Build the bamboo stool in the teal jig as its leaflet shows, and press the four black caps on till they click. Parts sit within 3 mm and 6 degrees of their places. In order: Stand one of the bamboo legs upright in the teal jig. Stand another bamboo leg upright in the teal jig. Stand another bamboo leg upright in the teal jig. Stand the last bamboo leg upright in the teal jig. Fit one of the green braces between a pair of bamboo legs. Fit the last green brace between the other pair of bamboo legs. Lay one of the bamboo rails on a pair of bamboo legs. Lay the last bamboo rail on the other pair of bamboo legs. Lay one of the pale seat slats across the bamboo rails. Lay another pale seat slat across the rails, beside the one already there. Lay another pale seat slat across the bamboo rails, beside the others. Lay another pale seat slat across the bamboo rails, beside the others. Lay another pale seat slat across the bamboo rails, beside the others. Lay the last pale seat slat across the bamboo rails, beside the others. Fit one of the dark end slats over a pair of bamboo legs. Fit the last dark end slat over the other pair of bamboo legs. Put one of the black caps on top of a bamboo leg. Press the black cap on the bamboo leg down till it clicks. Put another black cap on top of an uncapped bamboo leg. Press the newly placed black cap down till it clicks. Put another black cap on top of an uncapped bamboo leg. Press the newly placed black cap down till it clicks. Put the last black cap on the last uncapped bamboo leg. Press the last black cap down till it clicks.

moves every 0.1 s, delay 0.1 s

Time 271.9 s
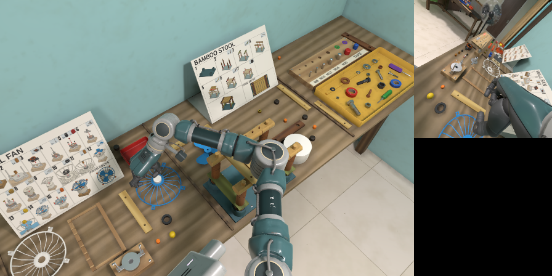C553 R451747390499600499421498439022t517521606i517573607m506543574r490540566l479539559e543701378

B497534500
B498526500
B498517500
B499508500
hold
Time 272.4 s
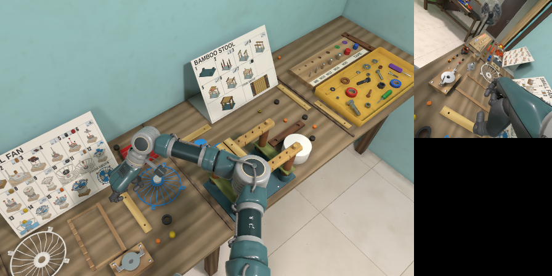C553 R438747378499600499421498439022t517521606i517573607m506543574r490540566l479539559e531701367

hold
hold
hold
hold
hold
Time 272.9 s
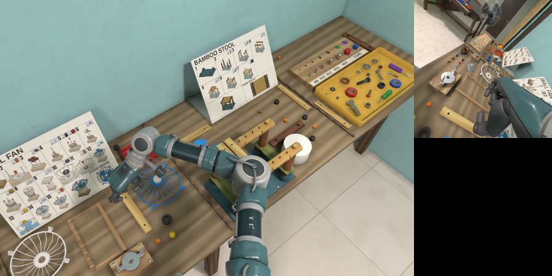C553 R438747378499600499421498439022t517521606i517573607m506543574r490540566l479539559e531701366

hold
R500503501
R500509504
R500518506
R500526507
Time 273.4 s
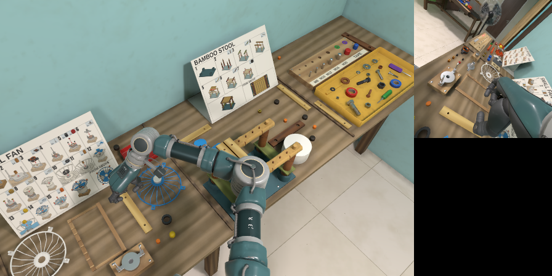C553 R438748379499600499421498439022t517521606i517573607m506543574r490540566l479539559e530702366

R500535507501500499500
R499542506
R499546503e492517498
R500546501
R500540500
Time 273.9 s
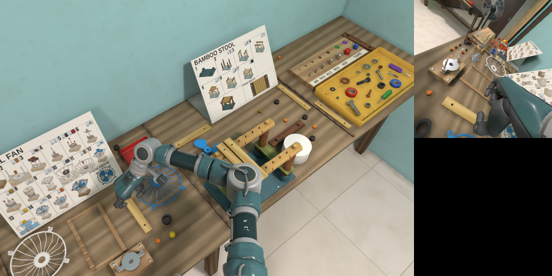C553 R438768383500600499421499439022t517521606i517573607m506543574r490540566l479539559e527710366

R500533499
R500522499
R500514498
R500506498
hold
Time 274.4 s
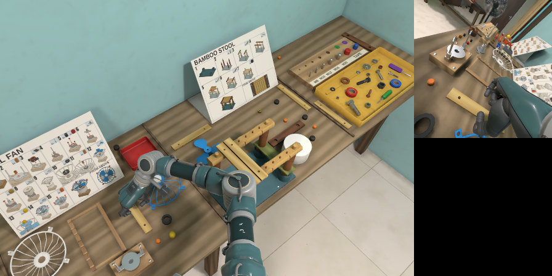C553 R438784384500600499421499439022t517521606i517573607m506543574r490540566l479539559e524717364

hold
R499506498
R500513497
R500520497
R500522498501501500500e495508498
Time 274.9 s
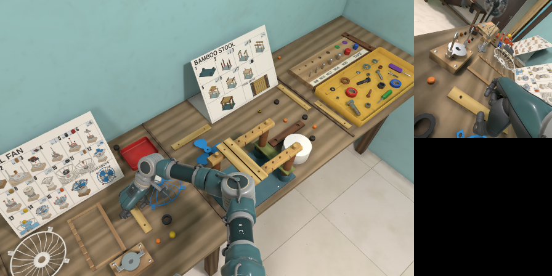C553 R438788383500600499421500439022t517521606i517573607m506543574r490540566l479539559e524719364

R500518498
R500510498
R500504498
hold
hold
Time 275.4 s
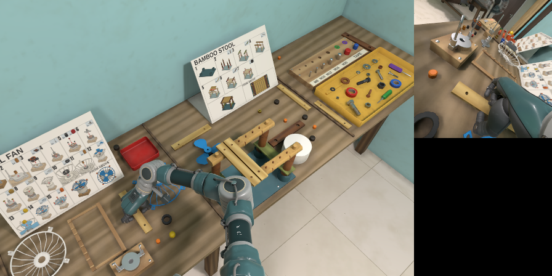C553 R438795383500600500420500440022t517521606i517573607m506543574r490540566l479539559e522722363

hold
R500500499
R500502499
R500504498
R500504498
R500504499
R500499499
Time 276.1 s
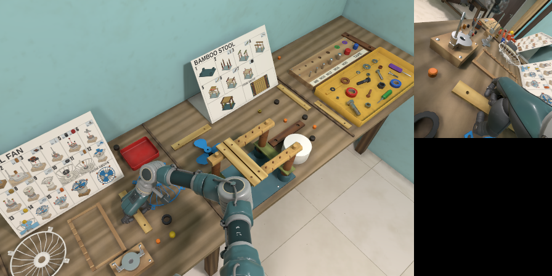C553 R438797383500600500420500440022t517521606i517572607m506543574r490540566l479539559e522723363

hold
Ri500500501
hold
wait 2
R501499499t500502500i500498500
Rt500505500i500495500
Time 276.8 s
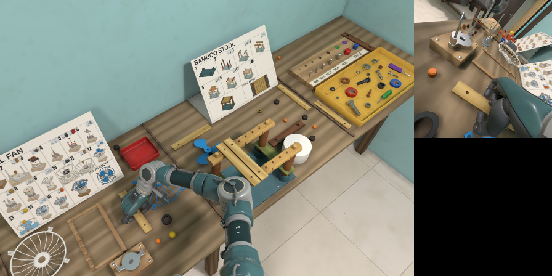C553 R438796383500600500420500440022t517521606i517572607m506543574r490540566l479539559e522723363

hold
Ri501495500
Ri501495500
Rt500499500i500499500
Rt500501499i500497498m500500498r500501498l500501498
Rt501505498i501496497m500500497r500500497l501500497
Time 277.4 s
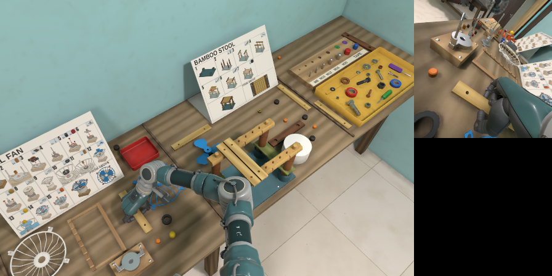C553 R438796383500600500420500440016t517524606i517567608m506543574r490540566l479539559e522723363

Rl501500498
Rt500504499l501500498
Rl501499498
hold
hold
hold
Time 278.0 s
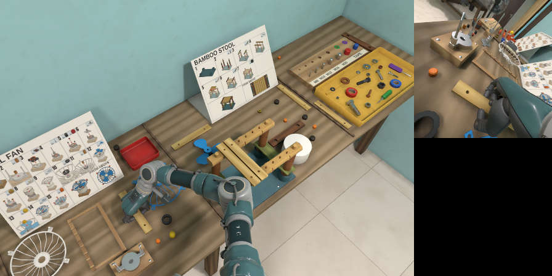C553 R438796383500600500420500440014t517526606i518567607m506543571r491540563l480538555e522723363

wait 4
R500495499
R500490499
R500480499
R500469498
R500457498
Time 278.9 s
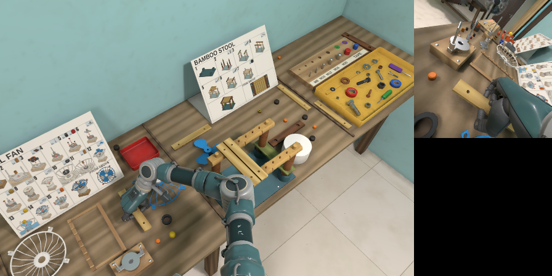C553 R438791383500600500420500440014t517526606i518567607m506543571r491540563l480538555e523721363

R500450499e506477506
R500446499499500500500e506475505
R502444499e506478504
R503443499499500501500e507479503
R504443498498500502500e508478502
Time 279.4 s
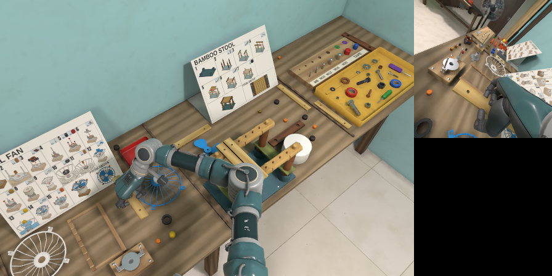C553 R438763383499600500420499440014t517526606i518567607m506543571r491540563l480538555e528709366

R506444498498500503500
R508446498498500503500
R510453497498500502500
R512461498498500501500
R510473498498500501500
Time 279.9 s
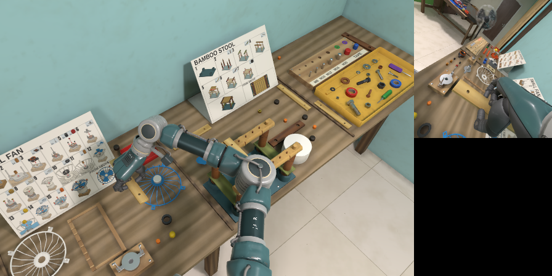C553 R443733382494600496420493440014t517526606i518567607m506543571r491540563l480538555e535698366

R508483498
R504492498
hold
R500500498
hold
hold
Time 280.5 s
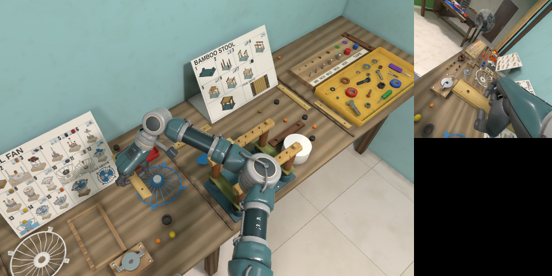C553 R446729382494600495420492440014t517526606i518567607m506543571r491540563l480538555e536697366

hold
B500499500
B498494500
B496488500
B494482500
R502499499500500501500 B492476500
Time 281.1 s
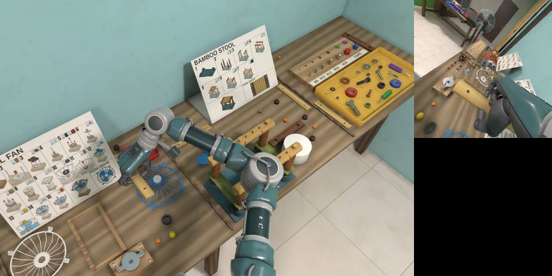C553 R448729383494600495420492440014t517526606i518567607m506543571r491540563l480538555e539697366

B490470500
B488465500
B487461500
B486457501
B485454501
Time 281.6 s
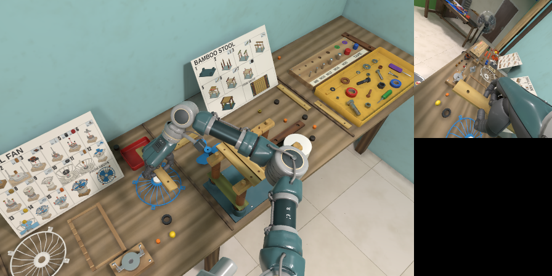C553 R467729389493600495420491440014t517526606i518567607m506543571r491540563l480538555e556697372

B484451501
B483449500
B483448500
B483448501
B484448501
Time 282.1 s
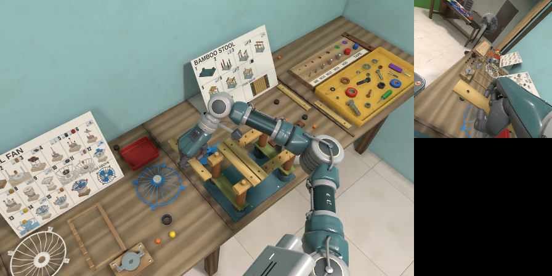C553 R493729399493600495421491440014t517526606i518567607m506543571r491540563l480538555e581697381

B484450501
B484452500
B485454500
B486457500
B487461500
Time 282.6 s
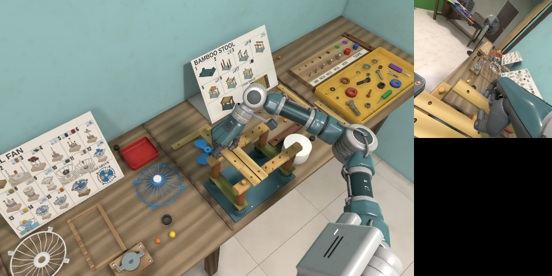C553 R519729408493600495421491440014t517526606i518567607m506543571r491540563l480538555e607697391

B489466500
B491472501
B492477501
B494483500
B496489500
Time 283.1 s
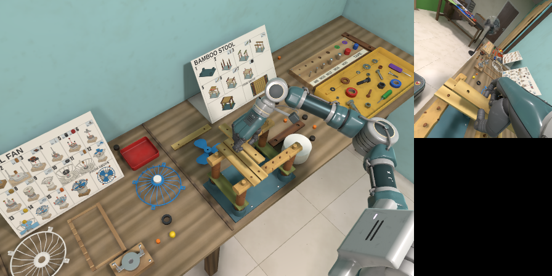C553 R534729414493600494421491440014t517526606i518567607m506543571r491540563l480538555e624697397

B498495500
hold
hold
hold
hold
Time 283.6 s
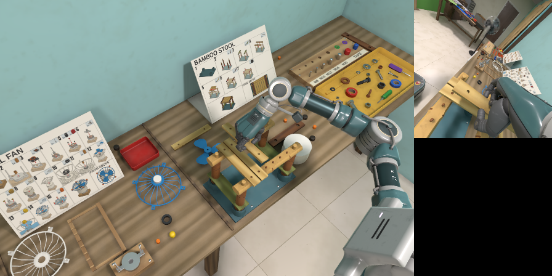C553 R536729414493600495421491440014t517526606i518567607m506543571r491540563l480538555e627697398

R505502498499500501500
R508505497499500502500
R512510497498501503500
R514514497498501503500
R515517498498500503500
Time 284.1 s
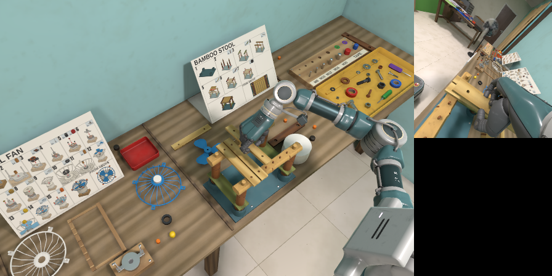C553 R540733414490599492421487440014t517526606i518567607m506543571r491540563l480538555e631699397

R512517497498500503500
R507513497
R503509498
R500504498499500500500
hold
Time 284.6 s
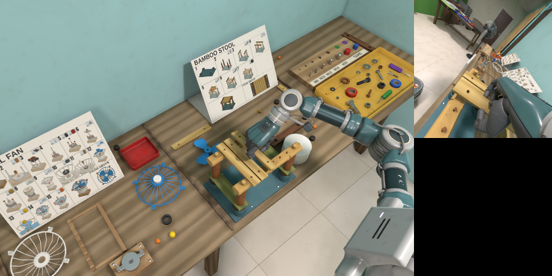C553 R545740413487599490421483441014t517526606i518567607m506543571r491540563l480538555e638703395

R500499499500500500500
hold
R500499498501500500500
R500501498502500501500
R500504498503501502500
R500505498504501502500
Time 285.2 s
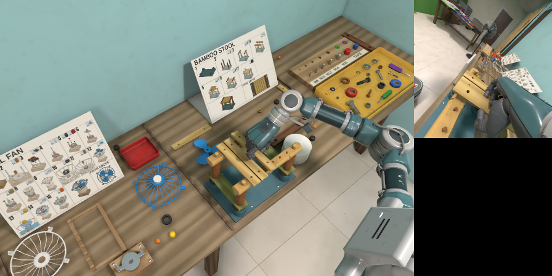C553 R545740413486599491421483441014t517526606i518567607m506543571r491540563l480538555e638703395

R500505498
R500505498501500501500
R499504498
R500504499
R500504498
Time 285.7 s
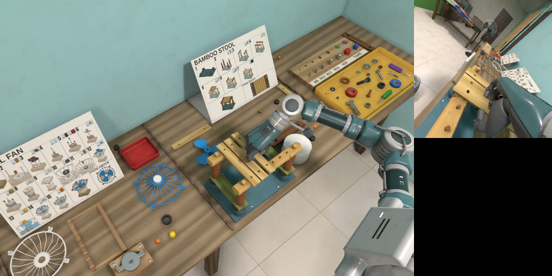C553 R544743413484598494421483441014t517526606i518567607m506543571r491540563l480538555e640704394

R500504498
R500499499l500500499
Ri501497499
hold
hold
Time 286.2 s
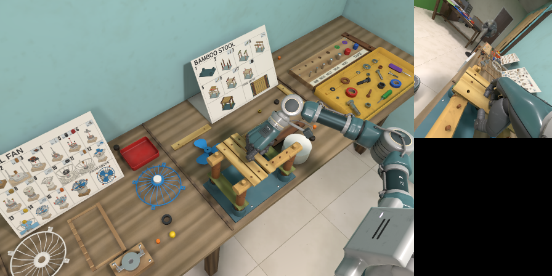C553 R544744413484598494421483441014t517527606i518568607m506543571r491540563l479538555e640705394

Ri500496499
hold
Rt500501499i500498499
Rt500501500i501500500
R499499498t500499500i500501500
Rt500498500i500502500
Rt500497501i500502500
Rt500497500i500502500
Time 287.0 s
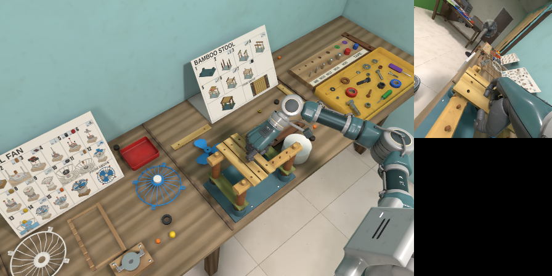C553 R544744413484598494421483441016t517525606i518569607m506543571r491540563l479538555e640705394

R500500498
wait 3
R500495499t499495500i499506500m500500501r500500501l500500501
R500489498t498489506i497514508m500500502r500500502l500500503
R497480496500502500500t498486513i497517516m500500503
R494474494500504499500t500486516i498512515l500501503
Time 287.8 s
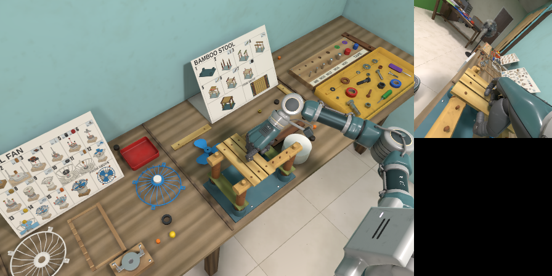C553 R544741413484598494421483441031t516516609i516581612m506543572r491540564l479538556e640703395

R489472491500508498500t500491511r499500502l500501502
R483473487499512497500
R478477483499515496500l500500501
R475483481499518496500t499500500r500501500e493487503
R473488479499519496500
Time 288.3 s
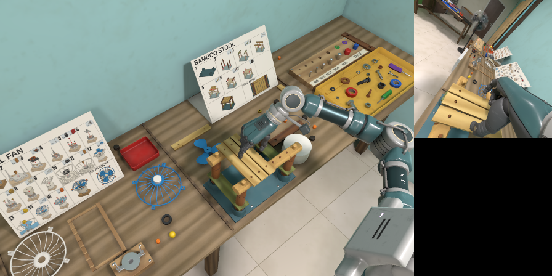C553 R536728407488599496410487459047t516504624i515589624m506543574r490540566l479539559e636698396

R472490478499519496500
R472493478498519496500
R471495478498519496500
R471497478498519496500
R471498478499519496500e473487504
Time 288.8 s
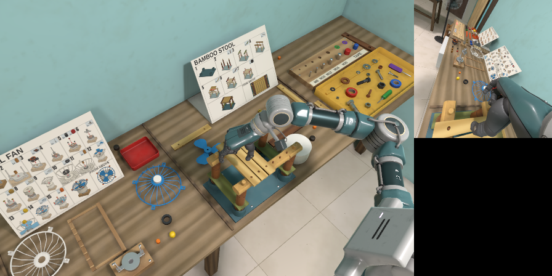C553 R523724398494600496401494490047t515504623i515589624m506543574r490540566l478539559e629693398

R475498480499517496500e475486503
R479497483499514497500e475487501
R485498487499510498500
R490499491500507499500
hold
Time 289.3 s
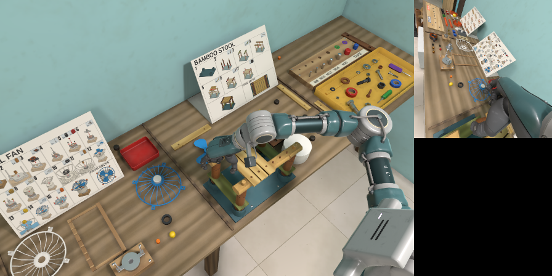C553 R510723389500600494402501519047t515504623i515589624m506543574r490540566l478539559e614686399

R499500497500501500500
hold
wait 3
R499499498
hold
R499500498
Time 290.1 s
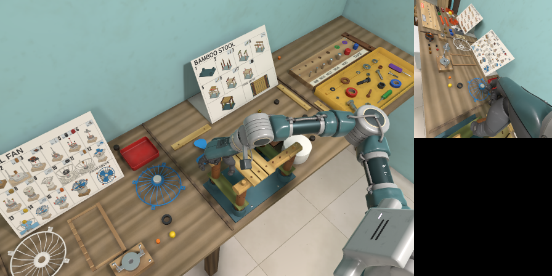C553 R509723388500600494402501521047t515504623i515589624m506543574r490540566l478539559e614686399

hold
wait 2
B502499500
B507494500
B515487500
B523480500
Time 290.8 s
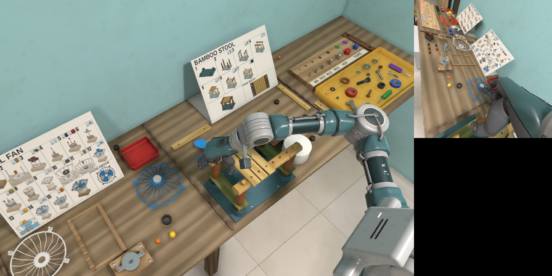C553 R509723391500600495402501521047t515504623i515589624m506543574r490540566l478539559e614686403

B531474500
B537469500
B543465500
R500499498 B547462500
B549459501
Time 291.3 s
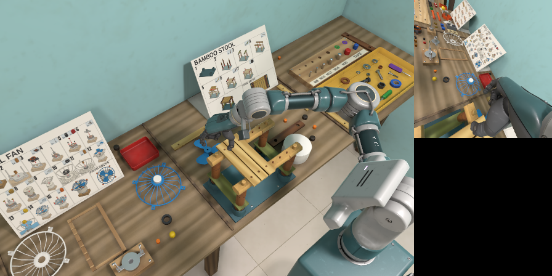C553 R510723415500600494402501521047t515504623i515589624m506543574r490540566l478539559e614686423

B551458501
B551457500
B551458499
B548459500
B545462500
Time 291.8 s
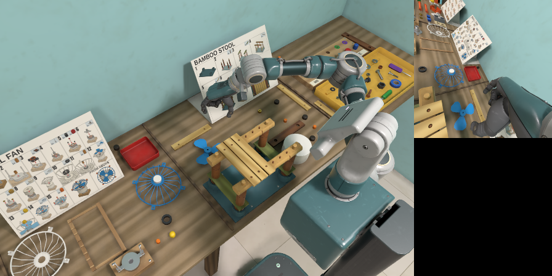C553 R511723451499600494402501521047t515504623i515589624m506543574r490540566l478539559e615686459

B541466501
B535471500
B528477500
B521483500
B514489500
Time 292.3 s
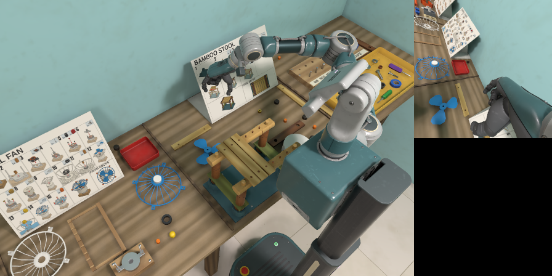C553 R512723476500600494402501521047t515504623i515589624m506543574r490540566l478539559e616686486

B506495500
hold
hold
hold
hold
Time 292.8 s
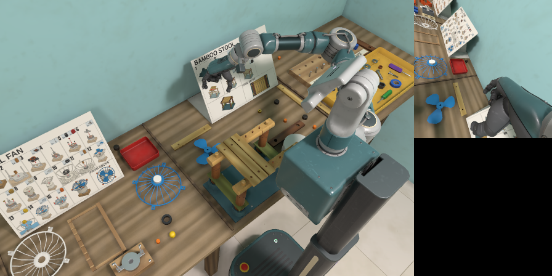C553 R512723478500600494402501521047t515504623i515589624m506543574r490540566l478539559e616686490

hold
hold
hold
R496501495500502500500e495494500
R491502493500504499500e489493500
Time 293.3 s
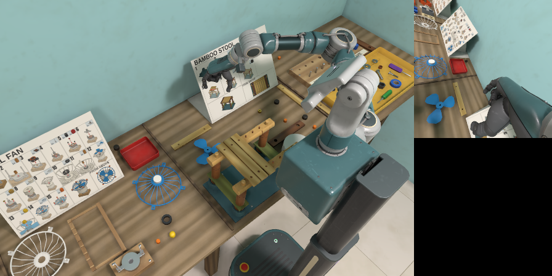C553 R511723479500600494402501521047t515504623i515589624m506543574r490540566l478539559e616686490

R484505488500507498500
R478508484499511497500
R471509479499514497500
R468511476499516496500
R468515475499517496500
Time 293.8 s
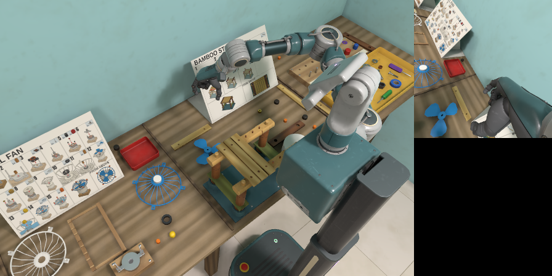C553 R500727471503600492408506539047t515504623i515589624m506543574r490540566l478539559e603683490

R470520478499517496500
R474527481499517496500e458504487
R478533483499518496500
R481538486499518496500
R483542487499517497500
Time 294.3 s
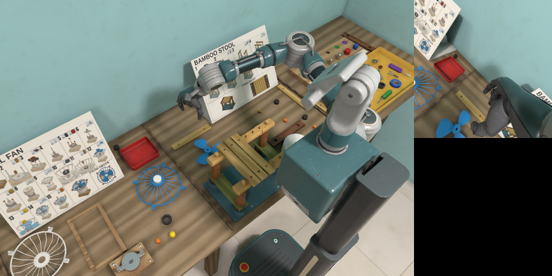C553 R485744461508599487429515568047t515504623i515589624m506543574r490540566l478539559e576686482

R485544488499516497500
R486545489499516496500e471521483
R488545491499514497500
R490544492500510498500
R495540495500506499500
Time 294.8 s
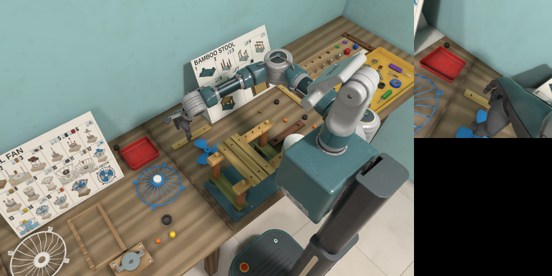C553 R478765456510598483449520583047t515504623i515589624m506543574r490540566l478539559e564696475

R498534497500503500500
R500525498500501500500
R500516499e497508496
R500507499e498501498
hold
